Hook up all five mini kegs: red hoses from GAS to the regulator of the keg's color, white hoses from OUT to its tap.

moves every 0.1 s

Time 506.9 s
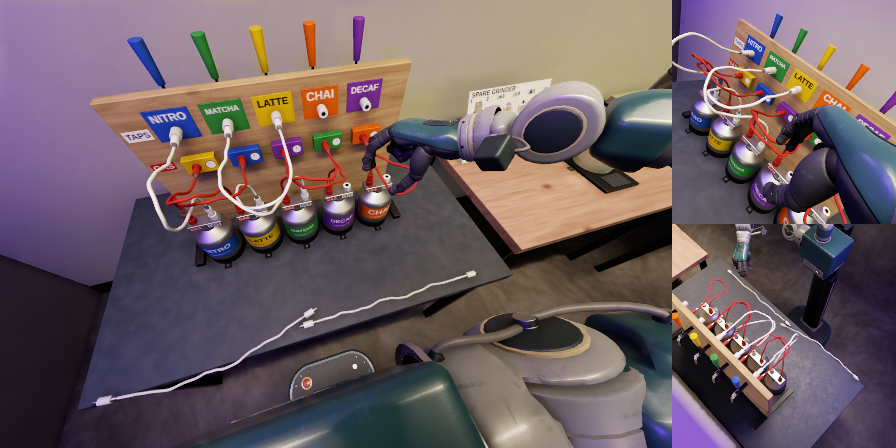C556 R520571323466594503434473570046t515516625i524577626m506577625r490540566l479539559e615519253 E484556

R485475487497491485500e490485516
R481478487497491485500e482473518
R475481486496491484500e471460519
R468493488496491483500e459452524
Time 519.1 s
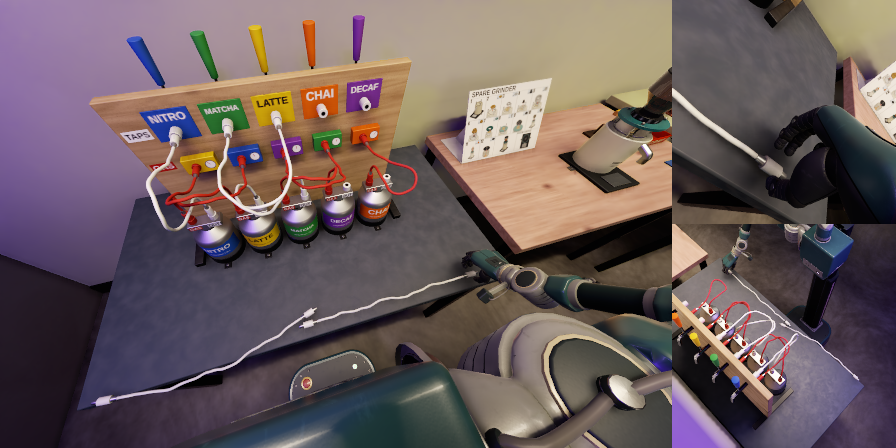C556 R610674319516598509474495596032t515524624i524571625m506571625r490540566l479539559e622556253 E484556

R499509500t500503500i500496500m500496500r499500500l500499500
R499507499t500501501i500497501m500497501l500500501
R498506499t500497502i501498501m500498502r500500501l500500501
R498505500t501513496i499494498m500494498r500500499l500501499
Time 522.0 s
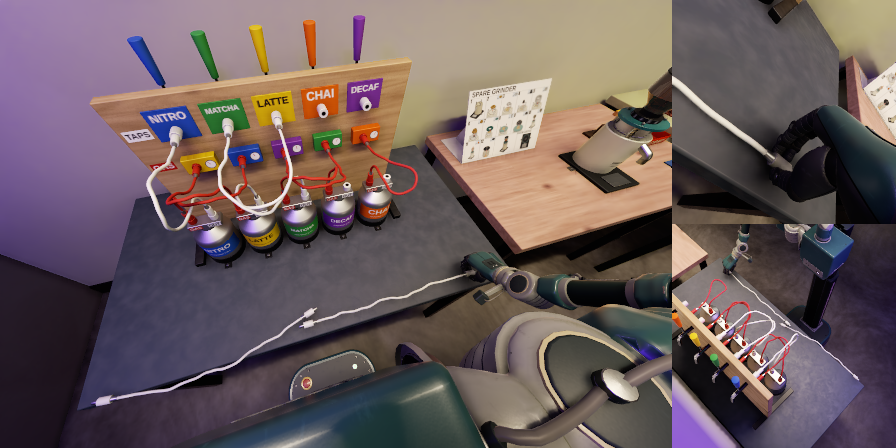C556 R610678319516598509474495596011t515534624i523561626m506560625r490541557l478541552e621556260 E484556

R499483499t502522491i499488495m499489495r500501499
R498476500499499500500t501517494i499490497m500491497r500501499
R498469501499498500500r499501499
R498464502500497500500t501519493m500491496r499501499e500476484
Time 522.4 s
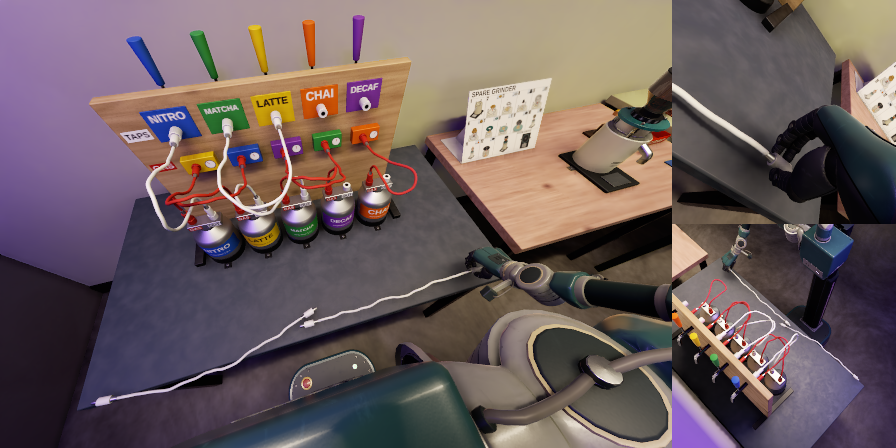C556 R610670319516598509473496596012t515533624i524560625m506560625r490542556l478542551e622551252 E484556

R498458505499494501500
R497453508499491502500t502521492i498490496r500501500
R496450513499488502500t502523491i498488495m499489495
R494449517498485501500t502527489i498486495m499487494
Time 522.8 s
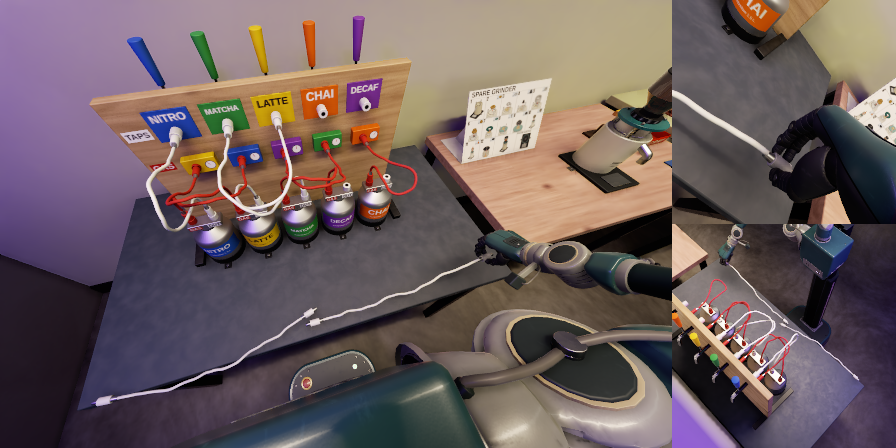C556 R609649323513599509460497592012t515533624i524560625m506560625r490543556l478542551e621539245 E484556

R492450522498482501500t503529487i498485494m499486493
R490453526498482501500t503530487m500486493
R486455528498482501500i497485494e500502508
R481458529497482500500e501504516
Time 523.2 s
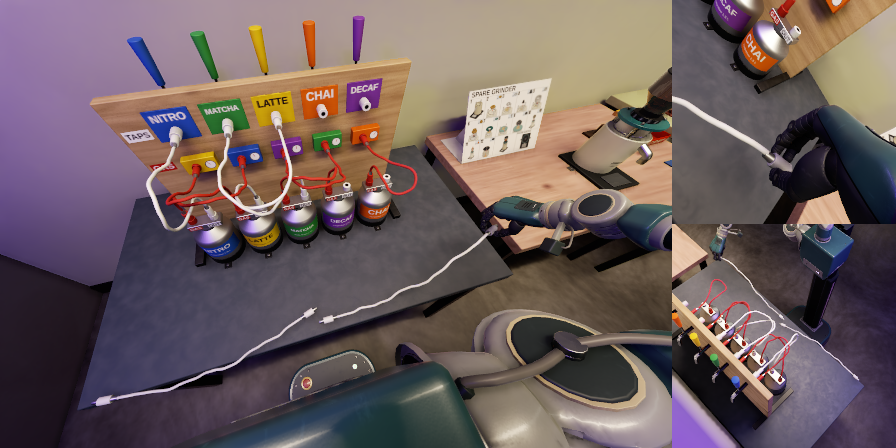C556 R606628334510599509437499578011t515533624i525560625m506560625r490543556l478542551e620536243 E484556

R476460528497481499500e502509518
R473461527498482498500t503529488i497486495m499487494e502511521
R468463523498482498500e501512524
R465464521499482497500
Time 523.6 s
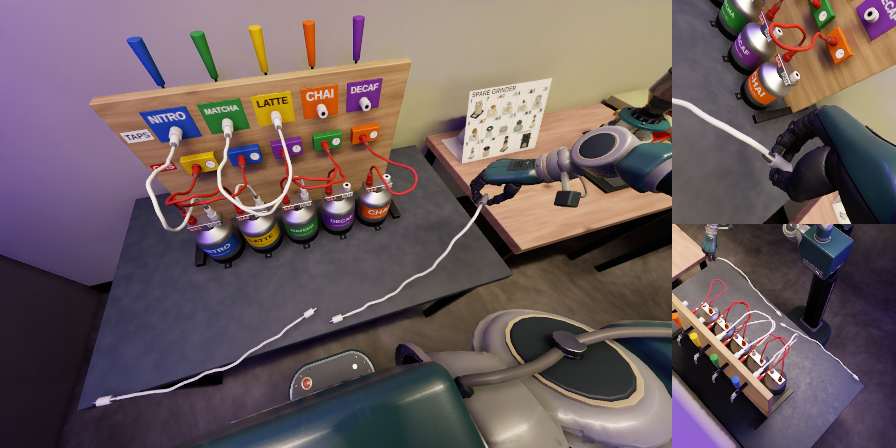C556 R594611345510599509418503557011t515533624i524560625m507560625r490543556l478542551e621540252 E484556

R462466519499483496500t503527489i498487495
R461467517499484496500
R465472514499485497500t502526489m499488494
R470478510499488497500m499488495
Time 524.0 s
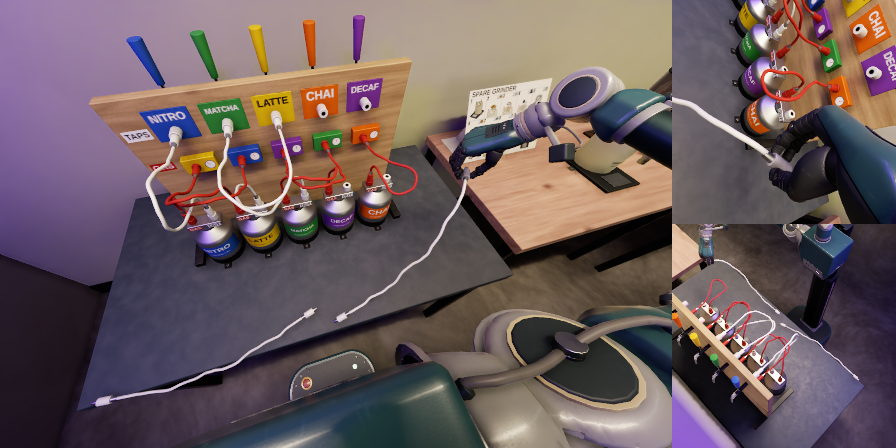C556 R579597353514599510407509535011t515533624i524560625m507560625r490543556l478542551e620548265 E484556

R480486505499492498500t502525490
R488492502500496499500
R491494501500497499500i497488496
R489493502500496499500
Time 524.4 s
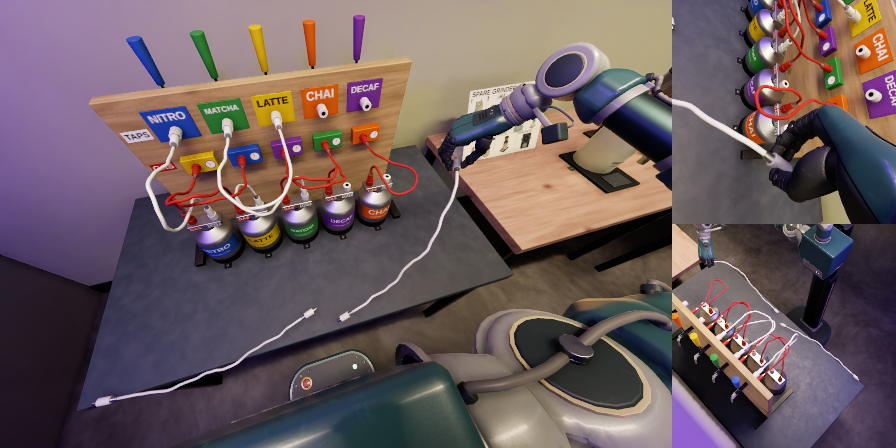C556 R573592355515598511404512527012t515533624i524560625m507560625r490543556l478542551e618552272 E484556

R483489504500494498500
R475485507500491497500
R463482510500488496500t501517494i499491497m499492496
R454480512500485494500i499492497
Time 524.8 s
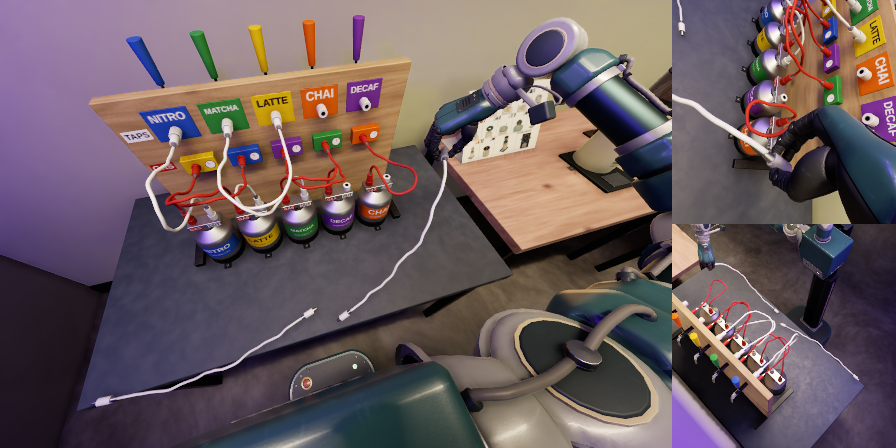C556 R562587359518598513402516514012t515533624i524560626m507560625r490543556l478542551e613558284 E484556

R451483514500484493500i498491497
R450488516500484493500t502521492i498490496m499490496
R454496519500485494500t503526490i498487495m499488495
R460501523501486494500t503529488i498485494m499486494
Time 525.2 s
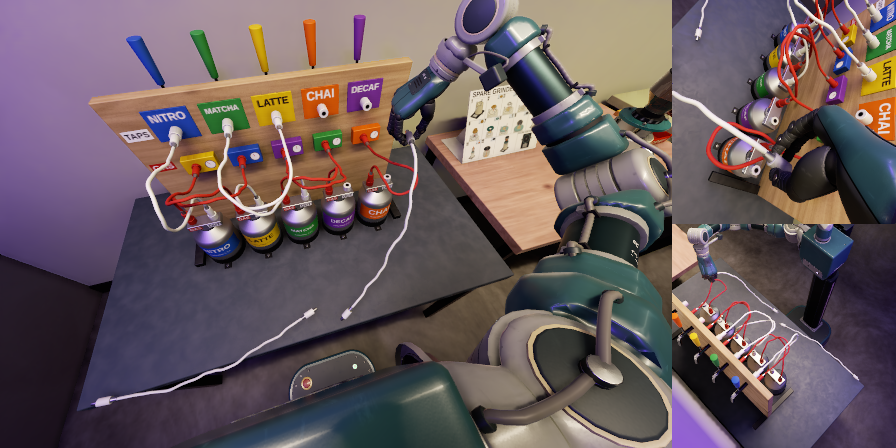C556 R542582367524596518404526490012t515533624i524560626m507560625r490543556l478542551e597563306 E484556

R467504530501488494500t502522492i498489496m499490496
R472504535501490495500t502521493e459495530
R478503536501492496500t502522492e462490525
R484501533501495497500t502524491i498488496m499488495e465491520
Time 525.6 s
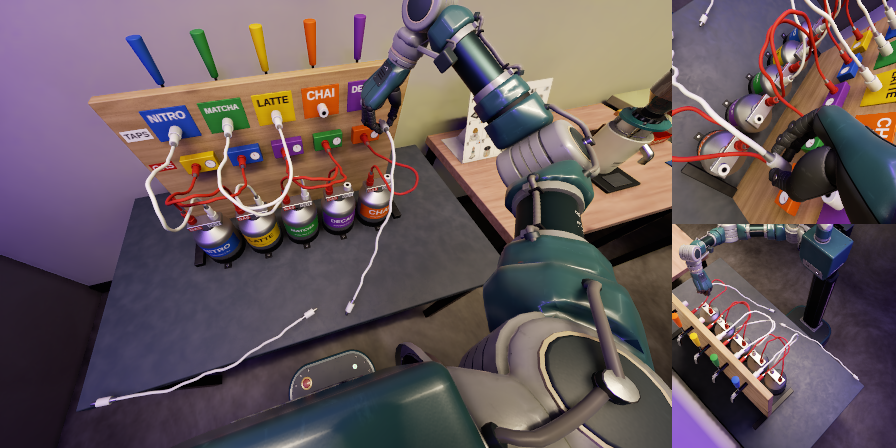C556 R530583382528594522409533475012t515533624i524560626m507560625r490543556l478542551e579561319 E484556

R488500528501497499500t503527489i497487495m499488494
R491500524501498499500t503528488i497486495m499487494
R493499519t503527488
R495499513
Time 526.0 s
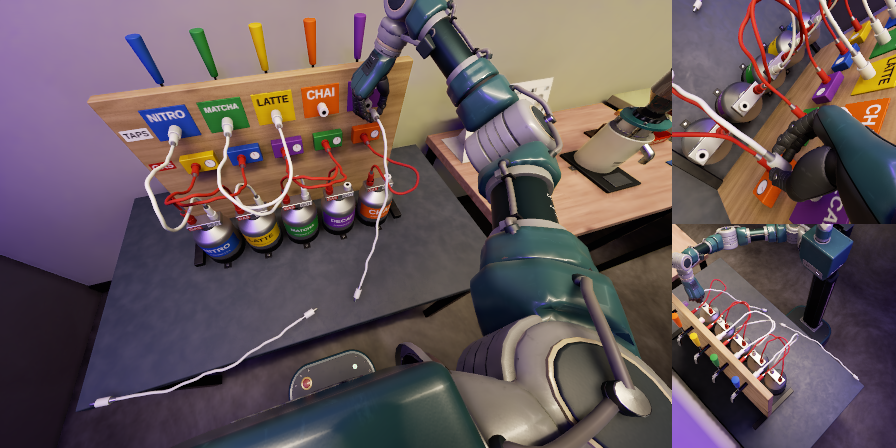C556 R526583394528593523410534472011t515534624i523561626m507560625r490543556l478542551e567557325 E484556

R497499506501500500500t502523490i498488495m499489495
R499499501t501519493i499490496m499491496
hold
Rt501520493i499489496
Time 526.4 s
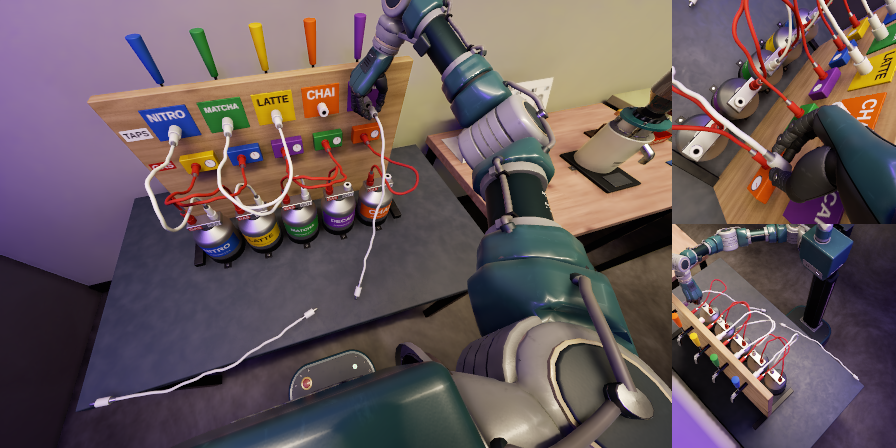C556 R526583396528593524410534473012t516533624i524561625m506560625r490543556l478542551e565556326 E484556

Rt501521492m499490496
Rt501522492
R499499497
Rt501523491
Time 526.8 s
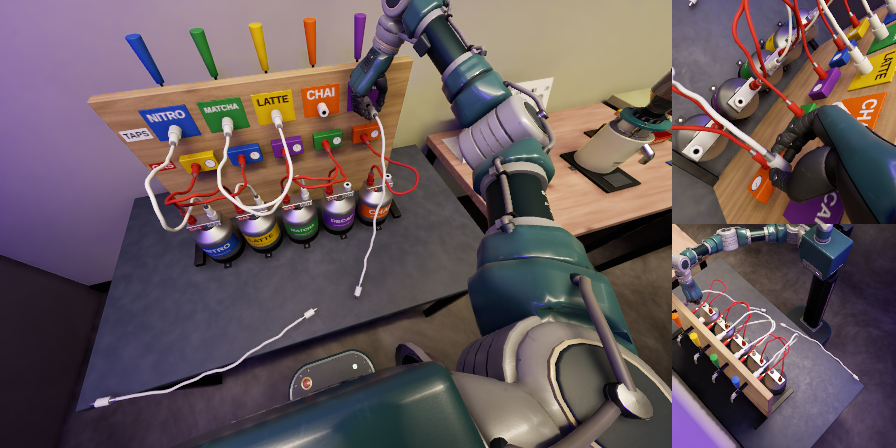C556 R526583396528593524410534473012t515533624i525560625m506560625r490543556l478542551e566556326 E484556

hold
hold
hold
R498499499
R497499500501499500500
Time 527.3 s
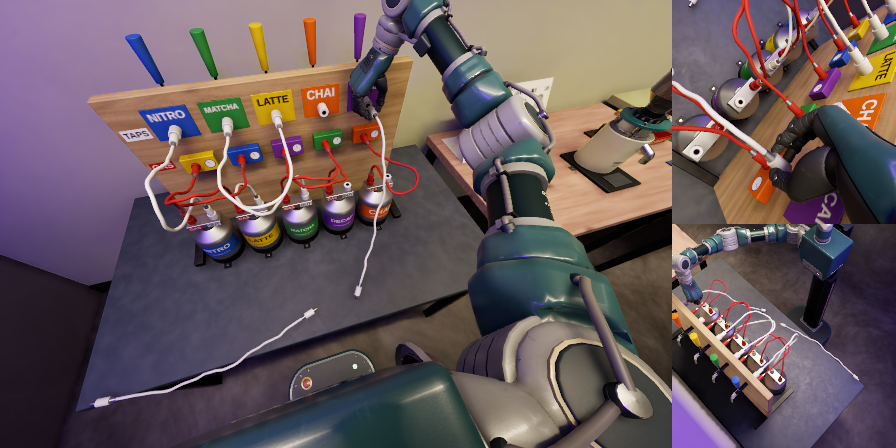C556 R525583396528593524410534473012t515533624i525560625m506560625r490543556l478542551e565556326 E484556

R497499501
R498499502
R498499503
R498499503
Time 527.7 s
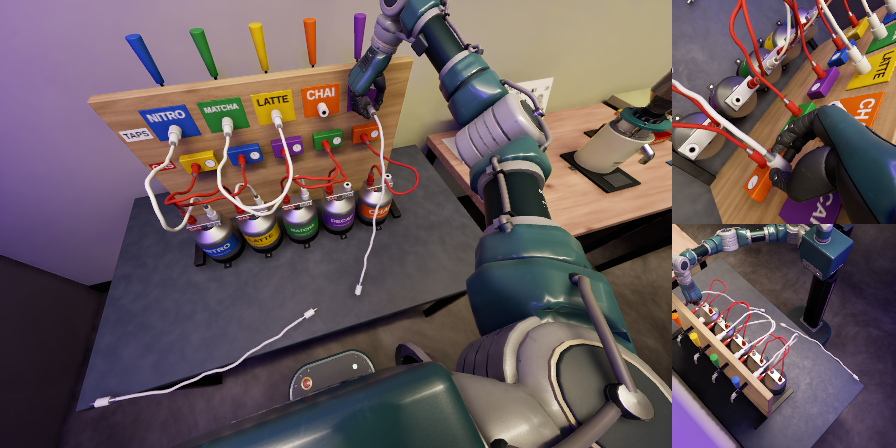C556 R525583397528593525410534472012t515533624i525560625m506560625r490543556l478542551e564556326 E484556

hold
Rt501524491i497488496m500489495
Rt502527489i497486495m500487494
Rt502530487i497484494m499486493
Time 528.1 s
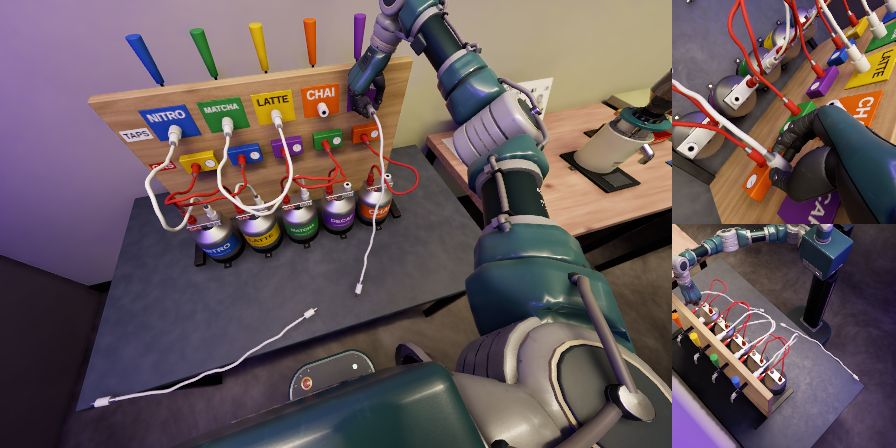C556 R524583398528593525410534472012t515534624i524561625m506560625r490543556l478542551e563556327 E484556

Rt502531486m499485493
R499499500t503535483i496482492m499483491
R499499502503499501500t504537481i496480492m499482491
R498499504505498501500t504538480i496480491m499482490
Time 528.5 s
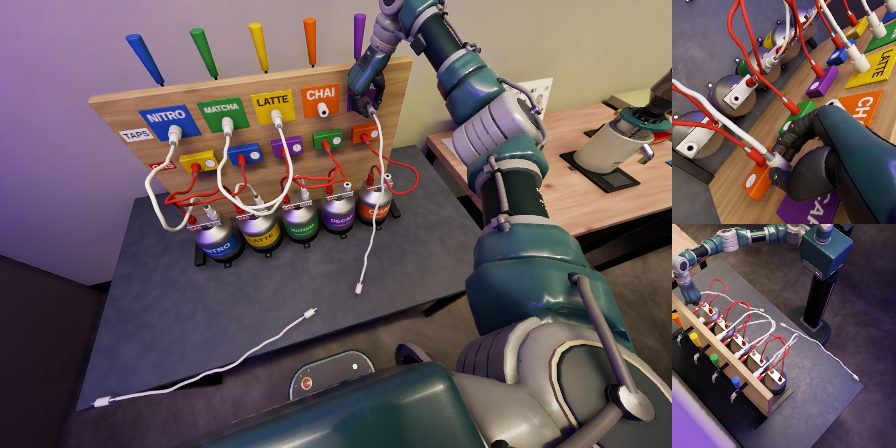C556 R524583398527592527410534472011t516534624i523561625m505560625r490543556l478542551e563556327 E484556

R498499507503499501500i497479491
R498498511m501481490
R498498510500500500500t502537480
R498499509
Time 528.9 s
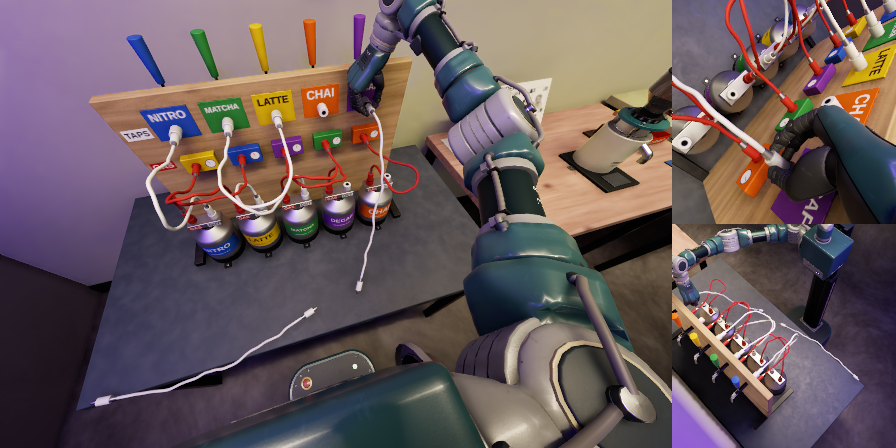C556 R524583402526592528410534471011t518535624i527561625m507561625r490543556l478542551e560555329 E484556

R498500509t503537480m499481490
R499500509
hold
hold
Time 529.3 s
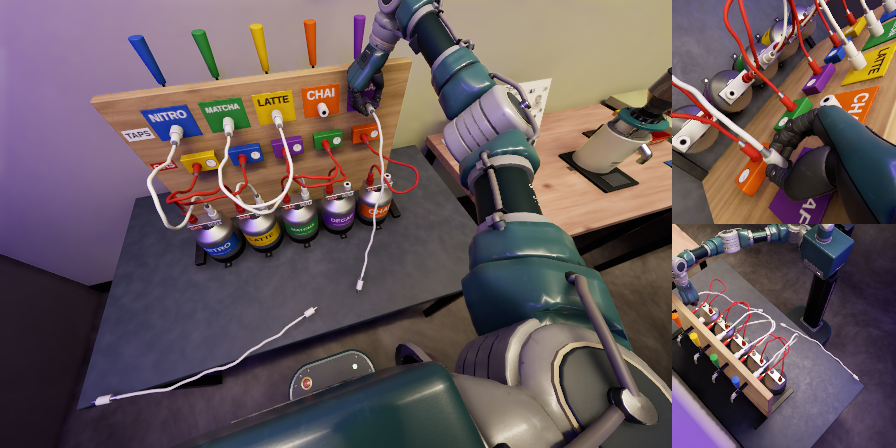C556 R524583403526592528411534471011t521535623i528561626m511561625r490543556l478542551e559554329 E484556

hold
hold
R499500506
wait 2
R500500500501500500500t499520493i495489497m496490496
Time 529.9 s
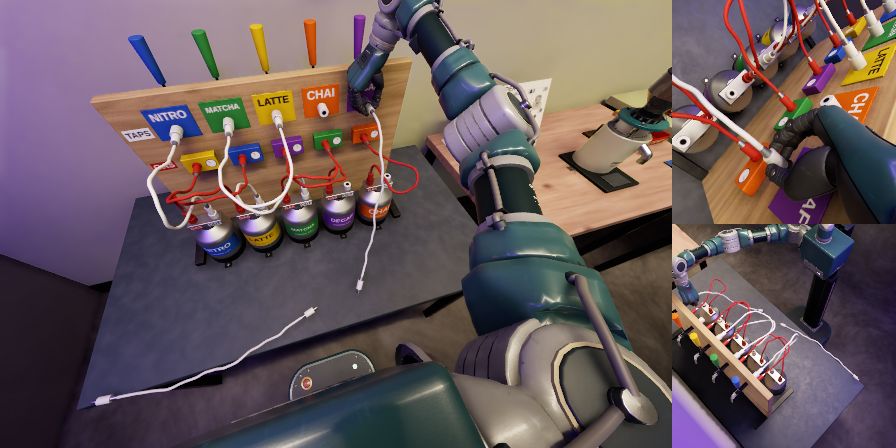C556 R524583403526592528411534471011t521535623i528561626m511561625r490543556l478542551e559554329 E484556

R500500495t500499500i500499500m500499500
R500499495500500500500i500501500m501501500
R500499495t501499500i501501500m501502500
R501500492498499499500t500499499i500502499m501502499
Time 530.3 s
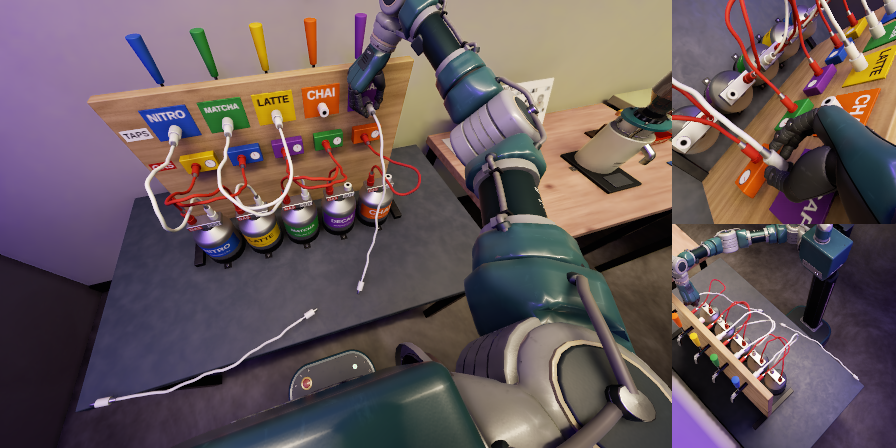C556 R524583400526592528411534471016t521532624i529564626m511563625r490543556l478542551e562555327 E484556

R502501489496497498500t500499499i500502499m501503499
R501501491t497496500i499504499m499504500r500498503l501498502
Rt496496501i497502500m497502501r500497504l500499502
Rt495497501i496501500r500498507l501498506
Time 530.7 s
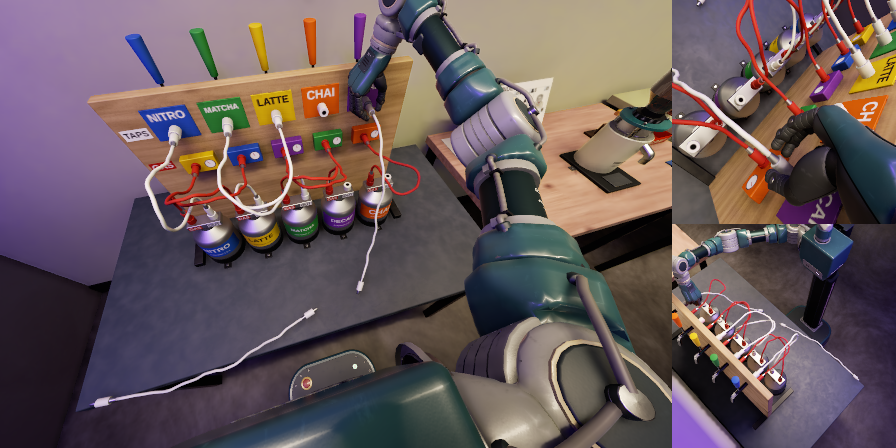C556 R525584398527593525412535467023t518529624i527567625m509566625r490541559l478541553e562556327 E484556

Rm497500501l500500504
Rt497502500i498497500m498497500r500500506l501499506
Rt499505500i499495500m498495500
Rm499494500
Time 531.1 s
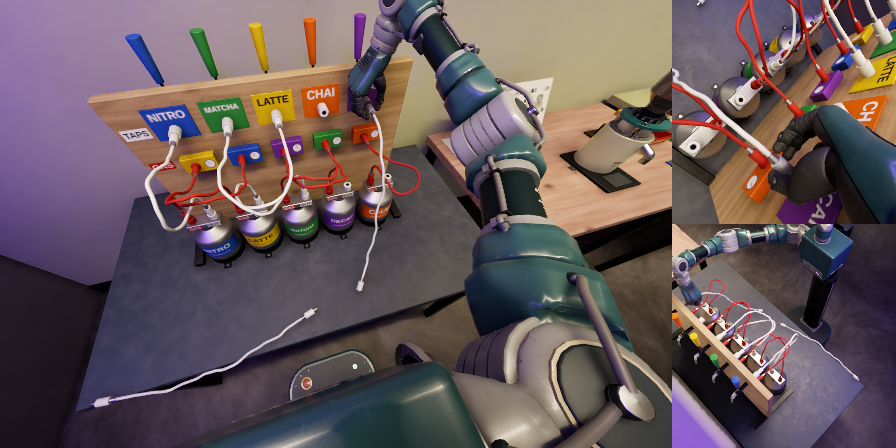C556 R525584398527593525412535467017t515531624i524563625m506562625r490540566l479539559e562556327 E484556

Rt500504500i500495500m500495500
Rt500499500i500496500m500499500
Rt500501500i500499500m500498499
Rt501515495i498495498m499492496r500500499l500500499
Rt503529488i497489495m499486493r500500497l500500497
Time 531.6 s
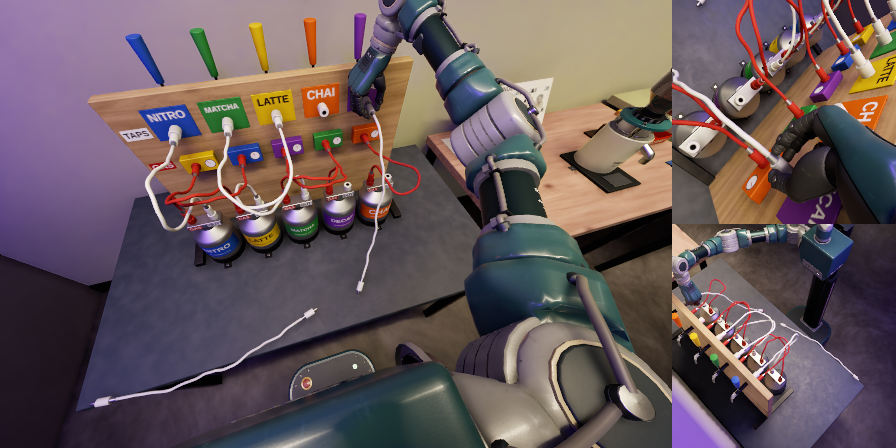C556 R525584398527593525412535467013t515532624i524560625m506561625r490540566l479539559e562556327 E484556

Rt503526490l501500497
Ri498489496m499486494r500500497
Rt503528488i498486495m499484493r500500497l501501498
Rt503531485i498485494m499483491l500500498
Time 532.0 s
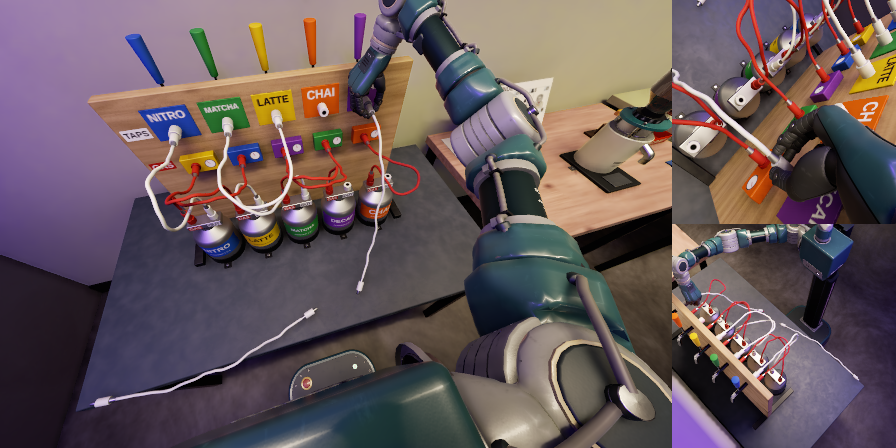C556 R525584398527593525412535467010t515534624i523560625m506560625r490540562l479540556e562556327 E484556

Rt504533484i498484494m499482491r500500497l500500498
Rt503529487i498486495m499484492r500500497l500500498
Rt502521492i498490497m499487495l500501498
R499499499499500500500t502524489i498488495m500486493r500501497l500501498
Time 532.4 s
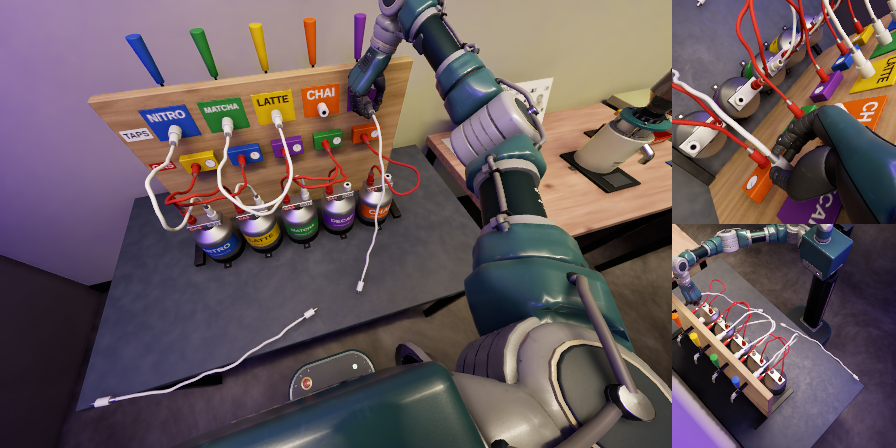C556 R525584398527593525412535467010t516535624i524560625m506560625r490540559l479540553e562556327 E484556

R500498500495499499500t503529487i498486494m499484492l500501498
R500496501492498498500t503533484i497483493m499481490
R499496504494499498500t504536481i496482492m499479489r500501499l500501499
R499497507
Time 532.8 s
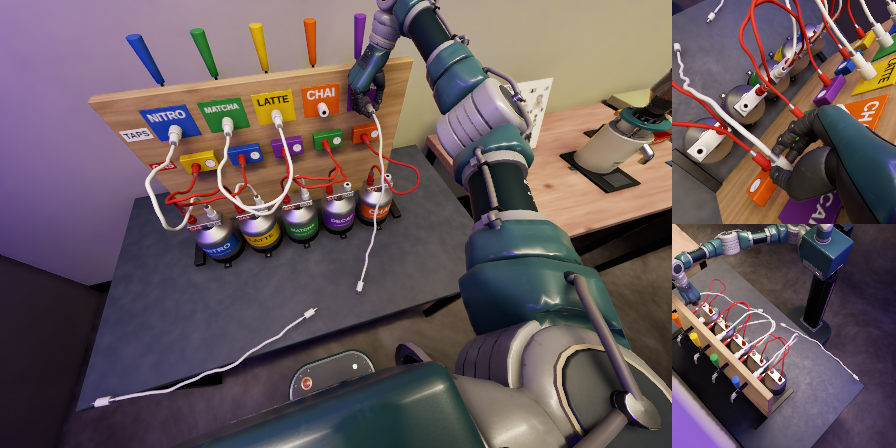C556 R525583398528594517413533462009t516536623i523560625m503560625r490541557l478541551e554551329 E484556

R499497510i497480491r500501499
R500498511t504534481i498480491r499501499
R500498510
hold
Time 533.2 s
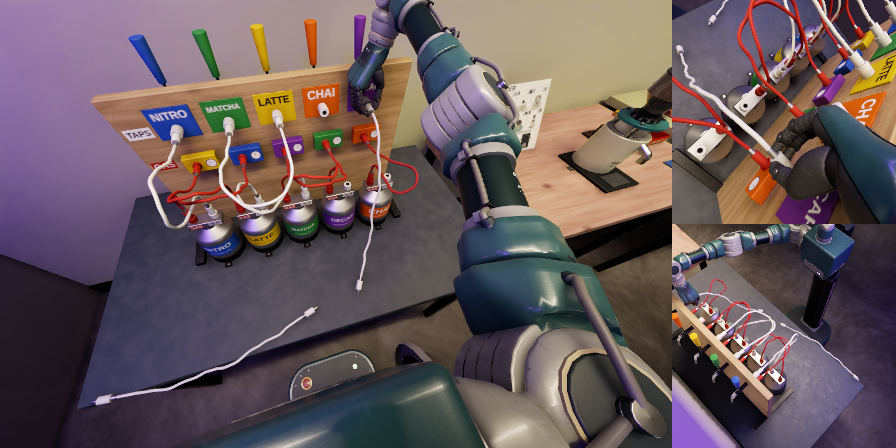C556 R525583401528595516414532462009t519539622i526564626m507563627r490542556l478542551e548548331 E484556

hold
R499499504
hold
hold
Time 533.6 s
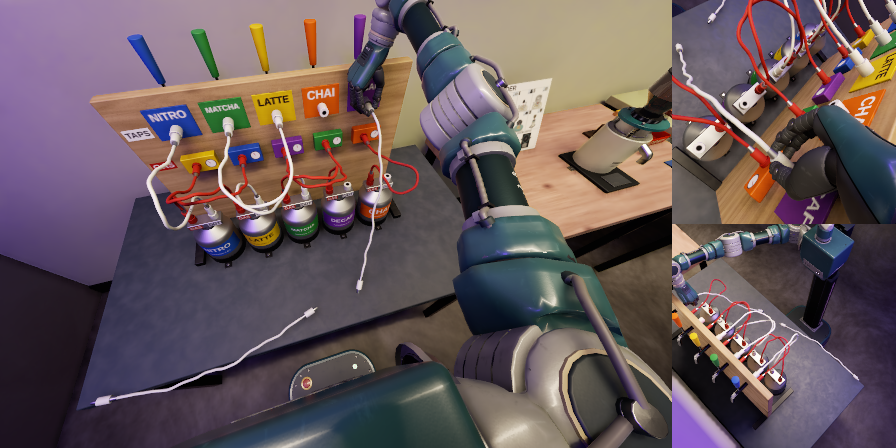C556 R525583401528594516414533462009t518539622i526563625m507564627r489542556l478542551e548548331 E484556

hold
R499500496
R499500490
R499500490
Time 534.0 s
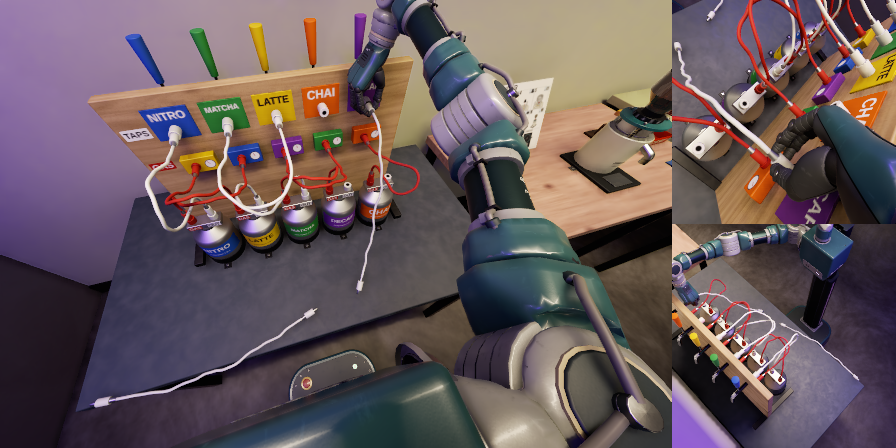C556 R525583399529594518413533463009t517537623i525561625m507562626r489542556l478542551e553551329 E484556

Ri496481492m498478488r500501500
hold
hold
Ri496484494m495480490
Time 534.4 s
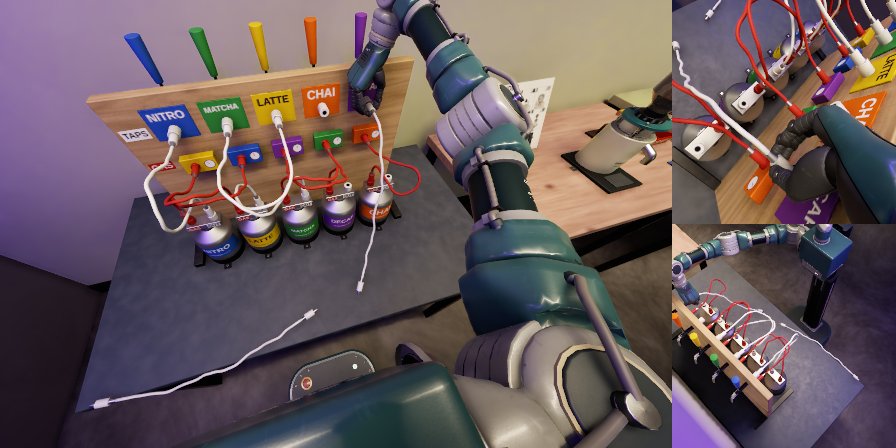C556 R525583398529594518413533463009t517536623i525560625m510561626r490543556l478542551e555552328 E484556

R500499494
R500498501t505536481
R500497507t505537480
R500498507
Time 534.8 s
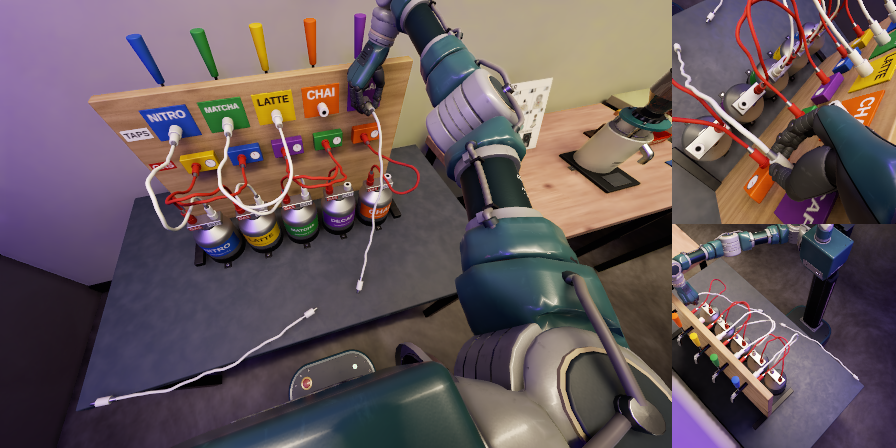C556 R525582401528594517413533462009t518538623i525562626m510563627r490543556l478542551e551549330 E484556

Ri496481492m495477488
hold
Rt503533481i495479491m497476487
Rt502532482i495478491
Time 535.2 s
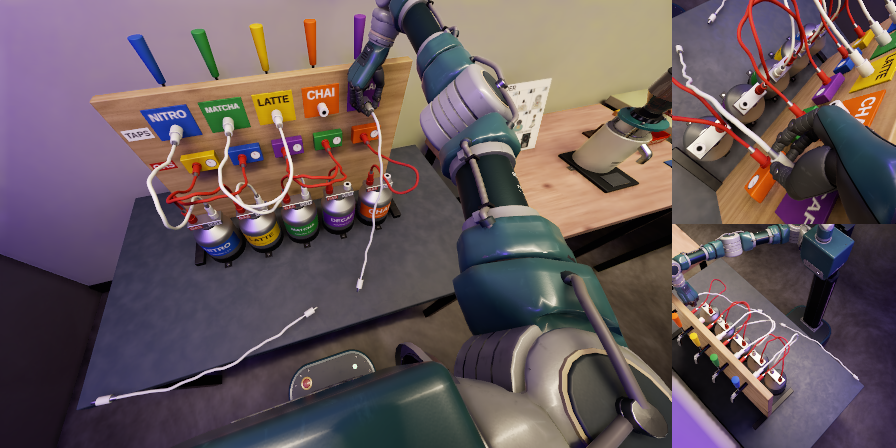C556 R525583401528594516414533462009t518539622i525563626m502563627r490543556l478542551e548548331 E484556

hold
R499500500500500500500 B500500500
hold
hold
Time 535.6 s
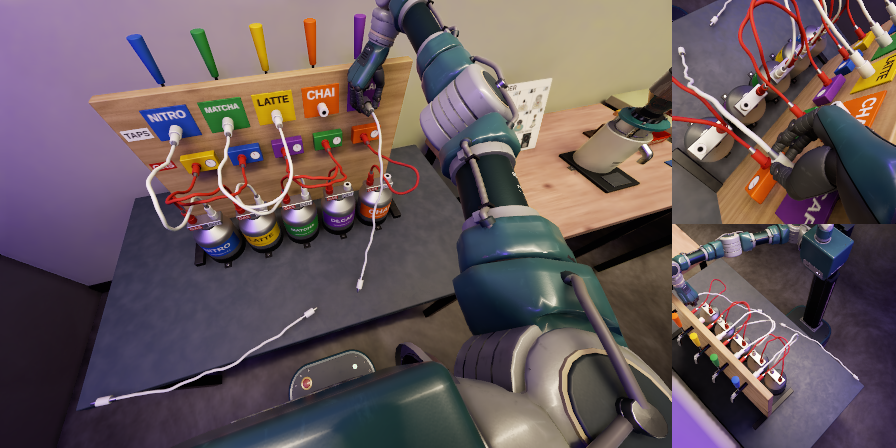C556 R525583401528595515414532460009t517539622i524563626m503563627r490543556l478542551e548548330 E484556

hold
R499499498500500500500
hold
hold
hold
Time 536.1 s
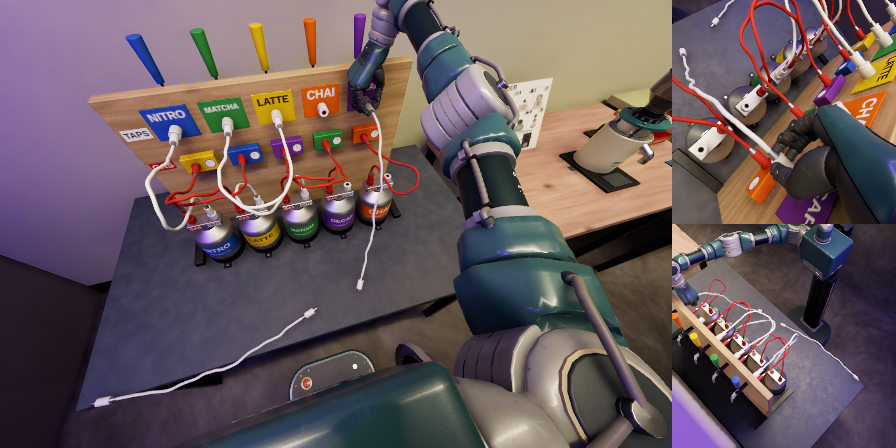C556 R525583400528595515414532460009t517539622i524563626m503563627r490543556l478542551e548548330 E484556

R499499497500500500500
hold
hold
hold
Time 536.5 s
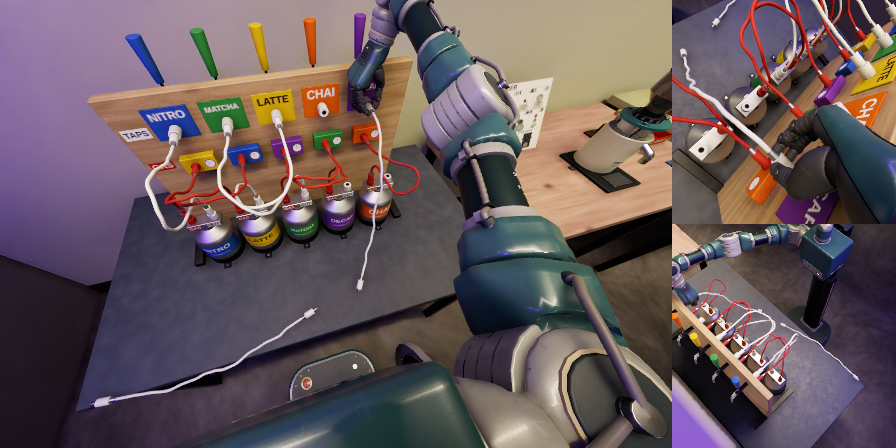C556 R525583400528595515414532460009t517539623i524563626m503562626r490543556l478542551e548548329 E484556

hold
Rt502519491i498488496m502487494
Rt500502500i500499500m500499500
Rt500499500i500501500m500501500
Rt500499500i500502500m499501500
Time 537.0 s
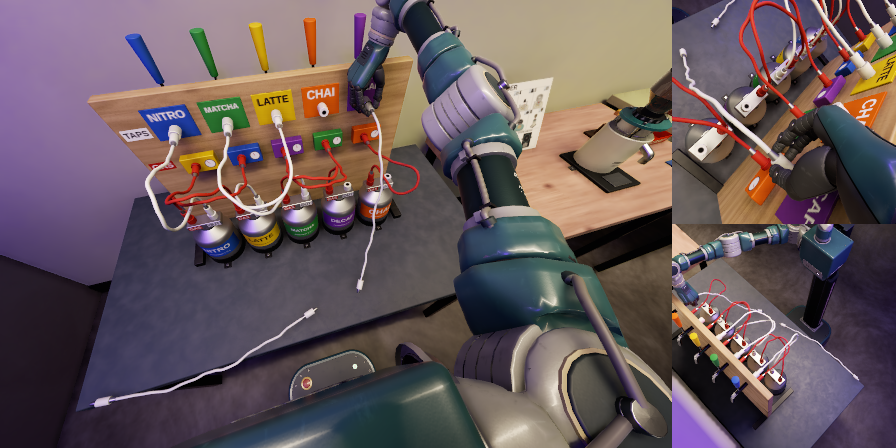C556 R525582400528595515414532460013t517536623i524564626m503564627r490543556l478542551e548548330 E484556

Rt500499499i500502499m499502499
Rt500498500i500502500m499502500
Rt499490501i500507500m501507499r500499502l500499501
Rt499484501i500512500m502511499r500498506l500500503
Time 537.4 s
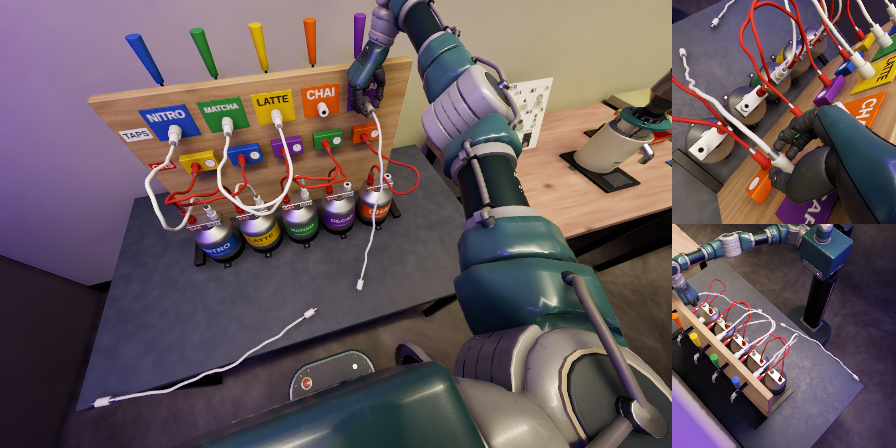C556 R525582400528595515414532460023t516531623i524569626m503569626r490542557l478541552e548548329 E484556

Rt499480501i500515500m503515499r500499504l500499503
Rt499484501i500512500r501497504l501498506
Ri500505500r500498504
Rl500500503
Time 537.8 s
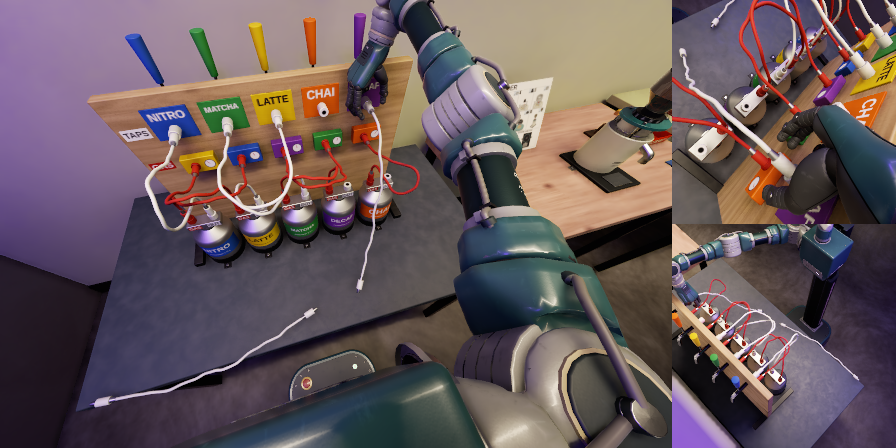C556 R525582400528595515414532460055t515512625i524582626m505582626r490539563l478539558e548548329 E484556

Rm501501500r500500502l500500502
Rr500501502
hold
Rl501500501
R498496499502501500500
R495489501504502500500
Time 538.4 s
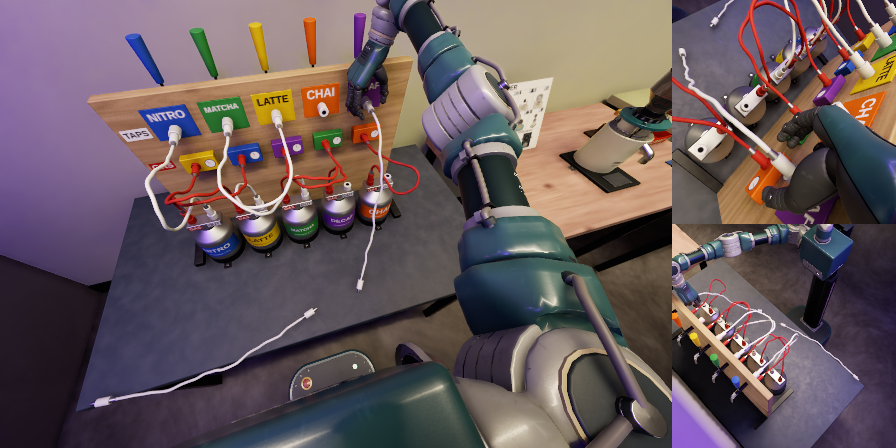C556 R525582400528595516414532461056t515512625i524582626m506583626r490540566l479539560e549548329 E484556

R490484498
R485485489501500501500
R481490478500499504500
R482497470499499509500
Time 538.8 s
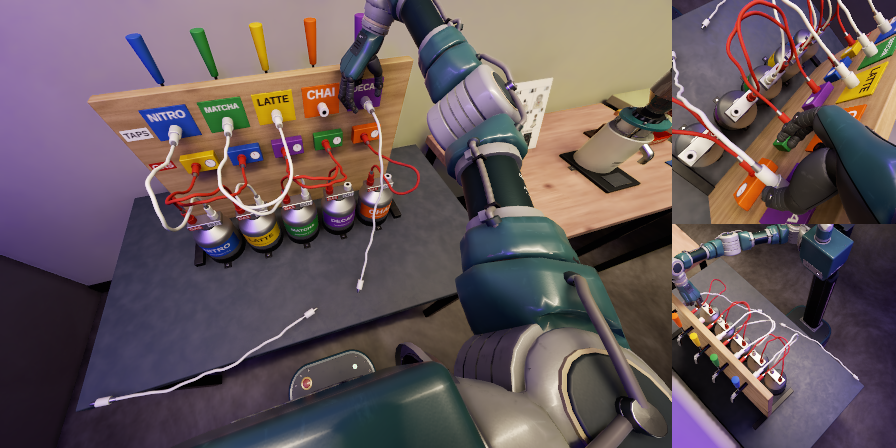C556 R519577396526595518413531462056t515512625i524582626m506583626r490540566l479539560e552549329 E484556

R482500466498498516500
R482501464497497521500
R483502465497497525500
R485503466497497528500e532537484
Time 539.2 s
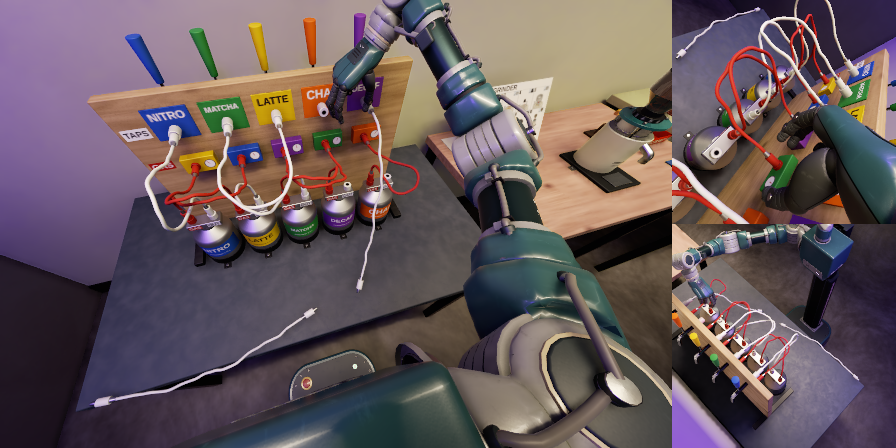C556 R510577382498599516409505458056t515512625i524582626m506583626r490540566l479539560e566564325 E484556

R487504466497497529500e532537480
R488505464497497529500e531540475
R490508460498498529500
R493511455499500529500
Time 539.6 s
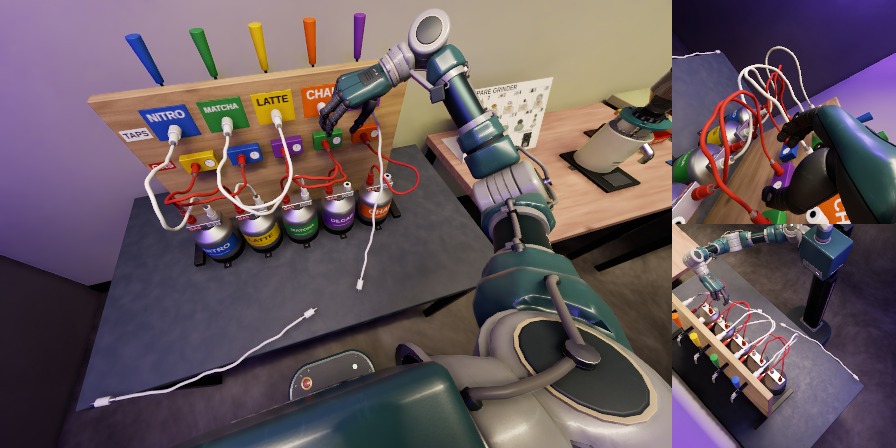C556 R504579367457589513417466455056t515512625i524582626m506583626r490540566l479539560e580581314 E484556

R499513453499501527500
R508516455500503522500e539529448
R515519459501504517500e540517445
R519522464501505513500e534511447
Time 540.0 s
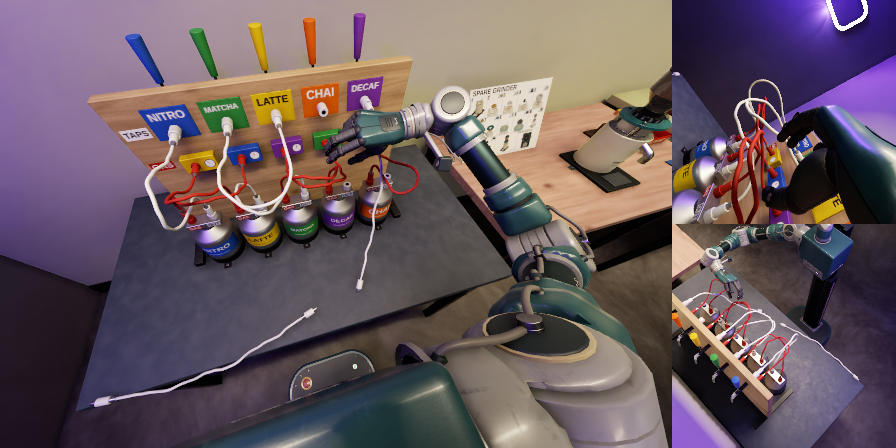C556 R504584350432572515430443457056t515512625i524582626m506583626r490540566l479539560e597594292 E484556

R519525468501505510500
R519528470501506507500
R518531471502508504500e509522444
R517536469502509502500e498532438
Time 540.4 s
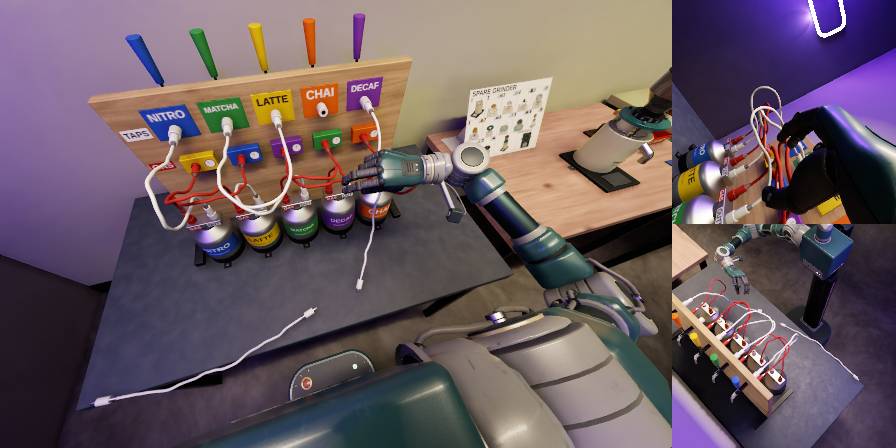C556 R513597336425561525434435462056t515512625i524582626m506583626r490540566l479539560e605600269 E484556

R517544465502511500500
R515549463502513497500
R512552462502514494500
R510553463502514493500e488502429
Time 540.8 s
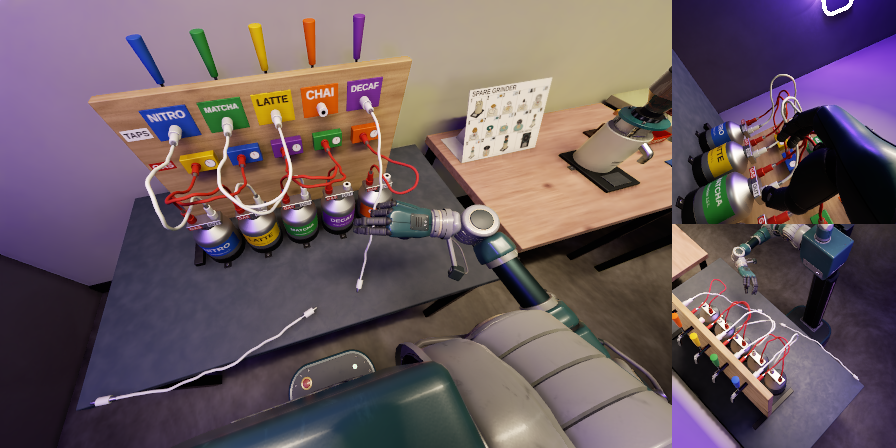C556 R520617322433562541426438473056t515512625i524582626m506583626r490540566l479539560e602609237 E484556

R507553465502514491500e485497434
R505554468502514490500e481496441
R503555470501514490500e477496448
R500555474501512490500e475499458
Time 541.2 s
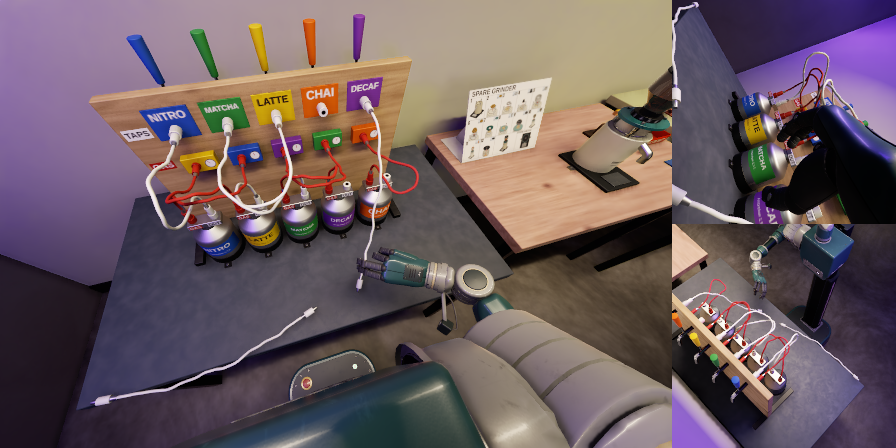C556 R524641308452568556415449489056t515512625i524582626m506583626r490540566l479539560e593608211 E484556

R498552481500509492500e475504472
R497547489500506495500e478509486
R495540497500503497500
R493531502500501498500
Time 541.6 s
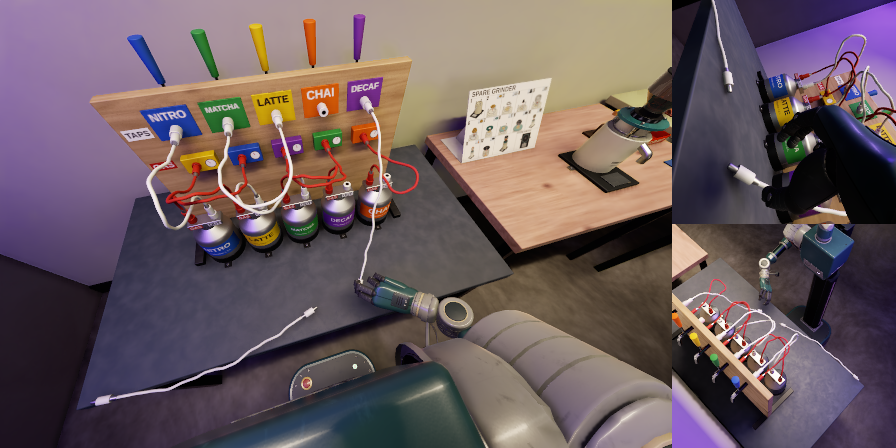C556 R524662303464571561410457497056t515512625i524582626m506583626r490540566l479539560e583611203 E484556

R493521506
R495512506
R497505503
hold
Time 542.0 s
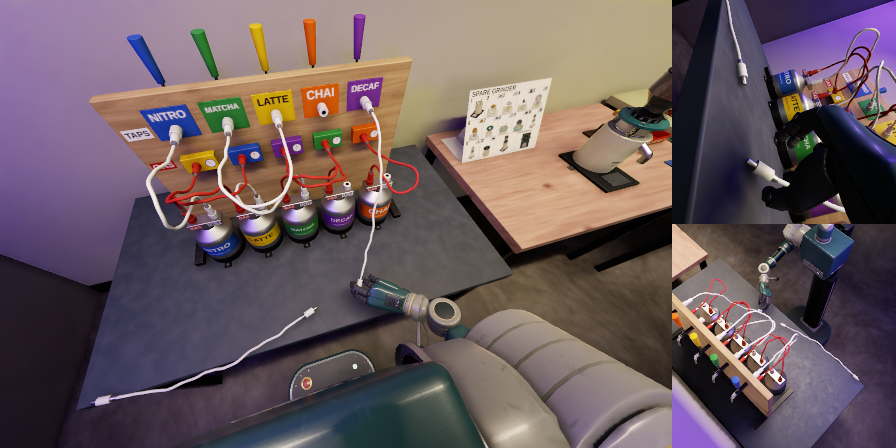C556 R522668305465571561410457497056t515512625i524582626m506583626r490540566l479539560e580615205 E484556

hold
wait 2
R500500501
R500501502
hold
